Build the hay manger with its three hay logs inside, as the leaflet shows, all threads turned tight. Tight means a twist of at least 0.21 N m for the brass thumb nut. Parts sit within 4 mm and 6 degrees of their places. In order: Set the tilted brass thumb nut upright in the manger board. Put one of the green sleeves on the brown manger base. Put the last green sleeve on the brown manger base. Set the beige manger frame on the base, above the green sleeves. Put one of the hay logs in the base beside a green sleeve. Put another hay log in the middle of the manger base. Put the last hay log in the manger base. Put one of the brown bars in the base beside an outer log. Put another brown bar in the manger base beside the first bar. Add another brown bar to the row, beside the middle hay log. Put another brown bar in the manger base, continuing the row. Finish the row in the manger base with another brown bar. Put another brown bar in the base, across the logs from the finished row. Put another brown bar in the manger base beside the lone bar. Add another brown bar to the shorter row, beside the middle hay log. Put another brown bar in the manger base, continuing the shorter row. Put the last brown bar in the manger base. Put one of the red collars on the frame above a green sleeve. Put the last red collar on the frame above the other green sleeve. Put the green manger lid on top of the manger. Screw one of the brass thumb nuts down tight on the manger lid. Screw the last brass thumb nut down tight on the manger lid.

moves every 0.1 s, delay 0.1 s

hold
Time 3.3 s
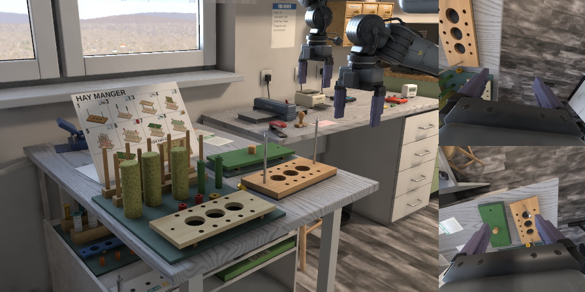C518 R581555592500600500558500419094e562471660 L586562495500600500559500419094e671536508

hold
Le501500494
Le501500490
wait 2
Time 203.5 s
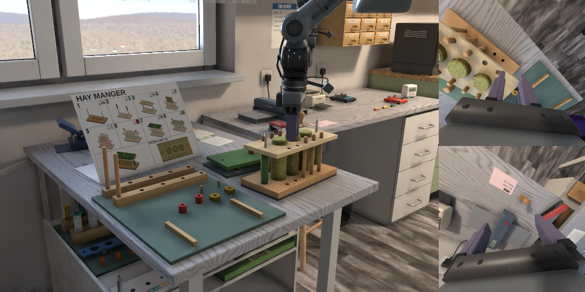C518 R606555736500600500475500403094e647471793 L550580519501600500472500404030e602459508

L471500456499483501500
L471500455499483500500
L471499455499483500500
L472499457500483500500
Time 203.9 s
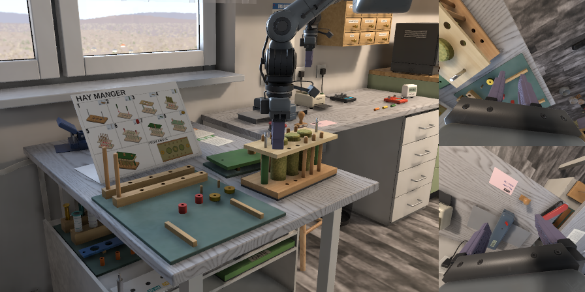C518 R606555736500600500475500403094e647471793 L537580499501600500497500400030e593464511

L475500462500485501500
L480500468499488501500e468517520
L486500477499492500500e472514520
L490499486499495500500
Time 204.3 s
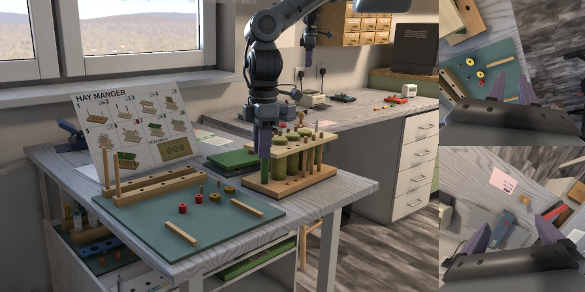C518 R606555736500600500475500403094e647471793 L526580483500600501520500402030e580473519

L496500493
hold
hold
hold
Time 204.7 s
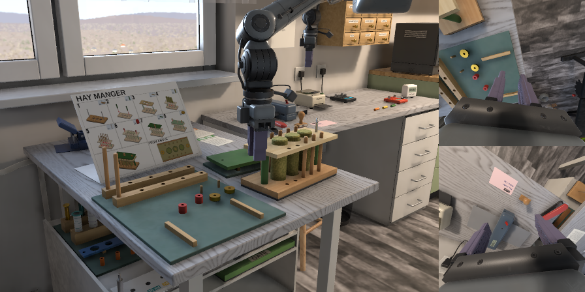C518 R606555736500600500475500403094e647471793 L523580479500600500524500403030e574476524

B500501499
B504507492
B511517480
B518529466
B524539454
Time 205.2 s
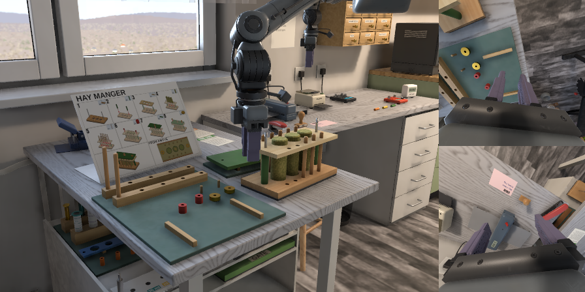C518 R607555735500600500472500404094e648471790 L517580481500600500522500402030e568476523

B529546446
B532549442
B532549441
B530546445
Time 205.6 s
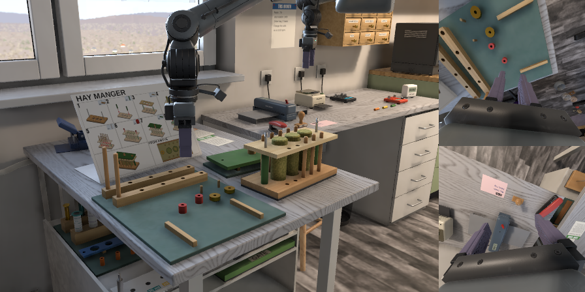C518 R603555725500600500457500410094e654471774 L474580488500600500506500400030e532476522

B526539453
B519530463
B511519476
L503502500 B504508490
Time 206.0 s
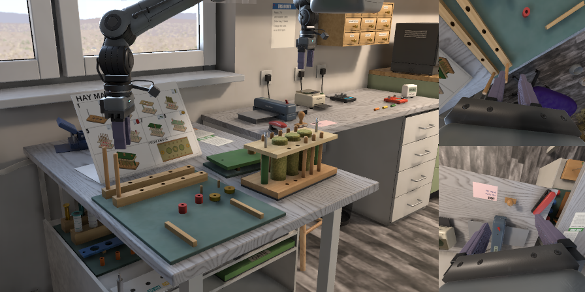C518 R599555717500600500445500416094e656471758 L439579501500600500492500400030e499476527

hold
hold
hold
hold
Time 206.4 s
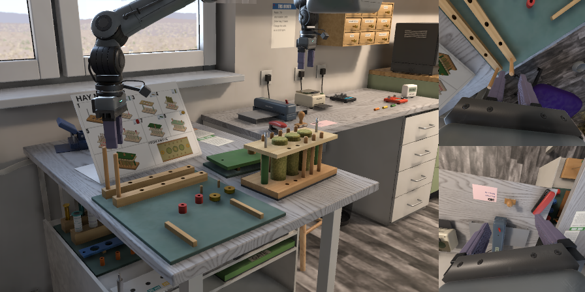C518 R599555716500600500443500418094e657471756 L433580504500600500489500401030e496476528

hold
hold
L500500499
hold
hold
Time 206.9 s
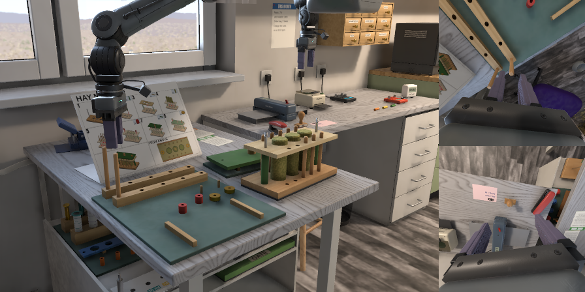C518 R599555716500600500443500418094e657471756 L432580504500600500490500401030e496476528

hold
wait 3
L500508500
L500515501
L501518501
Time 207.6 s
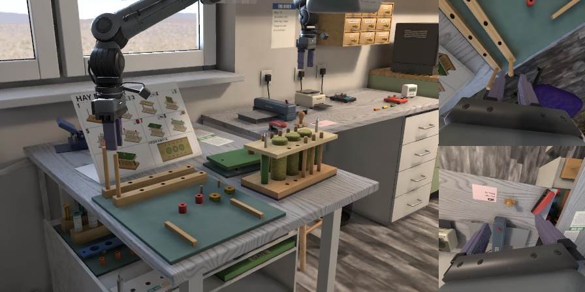C518 R599555716500600500443500418094e657471756 L432582504500600500489500401030e495477529

L500518500
L500515500
L499510501
L500505499
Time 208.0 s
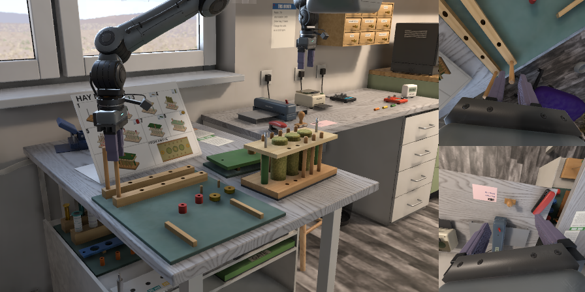C518 R599555716500600500443500418094e656471756 L433589504500600500489500401030e494484535

hold
hold
L500500500500500500470
hold
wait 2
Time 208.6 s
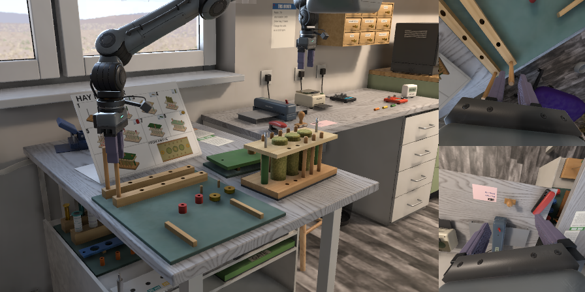C518 R599555716500600500443500418094e657471756 L433590504500600500490500401030e494486537

hold
hold
hold
hold
L500490500
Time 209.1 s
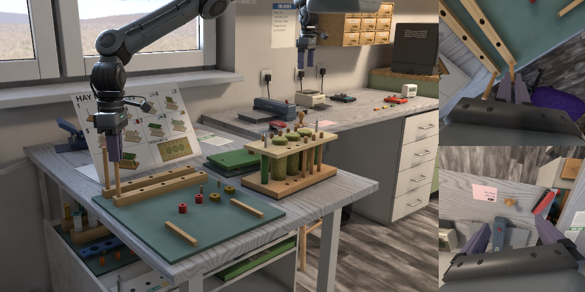C518 R599555716500600500443500418094e657471756 L433590504500600500489500401011e494486537

L500478500
L502464500
L507457503
L516458505
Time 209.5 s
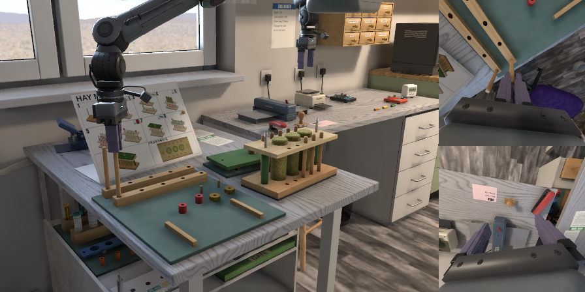C518 R599555716500600500443500418094e657471756 L433581504500600499490499401011e496477527

L527464509
L537472512
L543477515501501499500
L546480516
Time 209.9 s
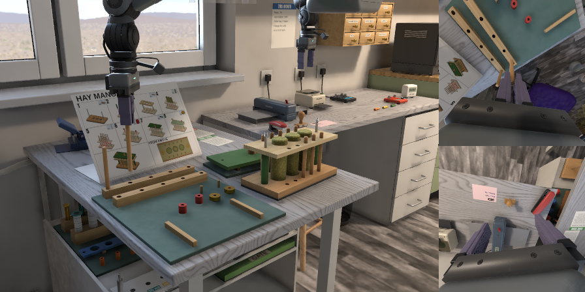C518 R599555716500600500443500418094e657471756 L444564507500600499489499401011e510461509

L547481516501501499500e539482476
L547482516e540485479
L547482516501501499500e538486483
L547482515
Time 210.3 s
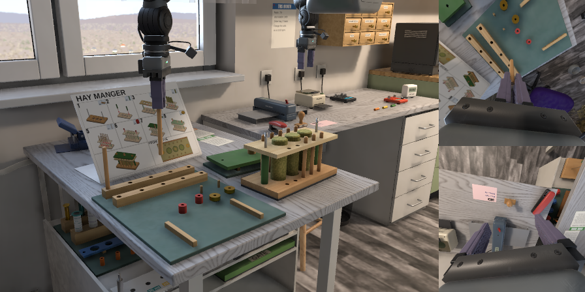C518 R599555716500600500443500418094e657471756 L464555514500600499488499401011e527452497

L546481516500501500500
L547481516
L545482515501501499500
L539485513e531492496
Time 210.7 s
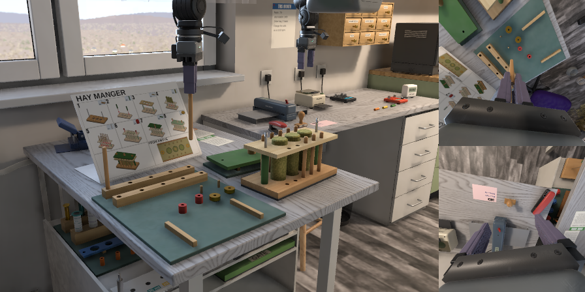C518 R599555716500600500443500418094e656471756 L482548519499600499486499401011e544446492

L532488511
L523492508
L514495505e509491501
L506497502
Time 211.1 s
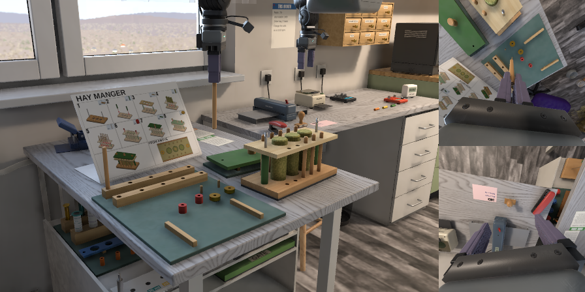C518 R599555716500600500443500418094e657471756 L499541525500600499485499401011e556442490

hold
hold
hold
B498496502
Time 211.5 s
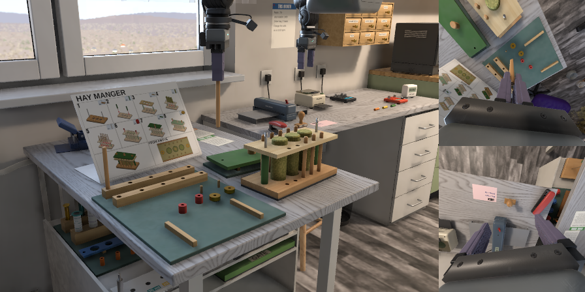C518 R599555716500600500443500418094e657471756 L500540525500600500485500401011e557441491

B494487507
L502501501 B489475513
B484463520
B480453525
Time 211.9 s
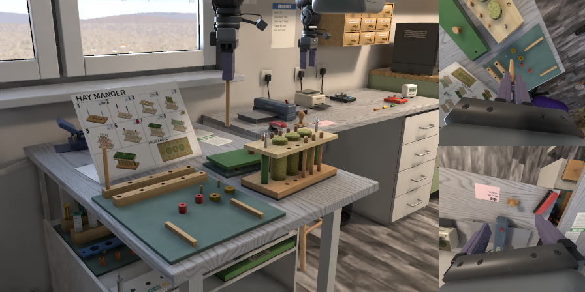C518 R603555720500600500445500416094e659471760 L510540526500600500488500401011e565441493

B478448528
B477446529
B478448528
B480453525
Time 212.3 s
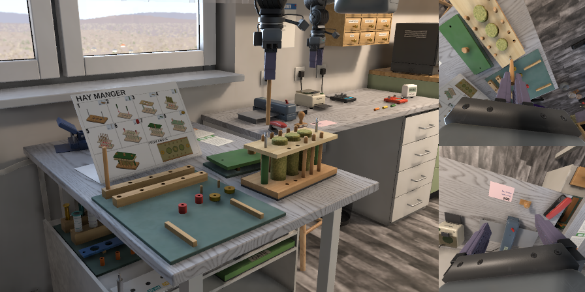C518 R614555731500600500452500412094e667471777 L536540531500600500496500400011e596441503

B484462521
B488473515
B494486508
hold
